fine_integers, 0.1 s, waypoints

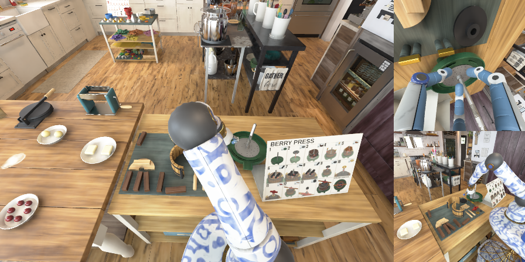R 562 3 119, 34 -39 -86, 74 -45 50, 32, tips 0 -24 147, 21 12 147, -21 12 147. Base. Camera 19 153 796, 68 1 -74, 2 -100 0
56170,252,11891,23023,12286,1683,3223,0,-2439,14671,2082,1209,14664,-2071,1187,14659,0,0,0

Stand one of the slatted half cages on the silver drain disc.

61764,12785,13647,22642,18168,1593,3262,0,-2420,14667,2063,1187,14642,-2070,1168,14621,-38,23,11
